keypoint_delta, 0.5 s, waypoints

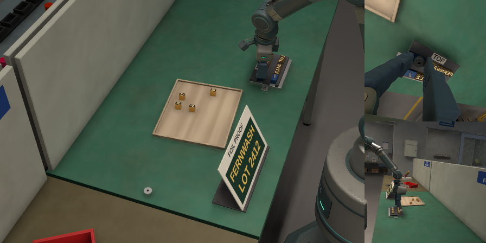R 241 1172 1443, 3 97 22, 11 -23 97, 27. Base. Camera 1225, -2 70 71, 100 3 0

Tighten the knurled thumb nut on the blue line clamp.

R515496506490501496411501466 B500500500
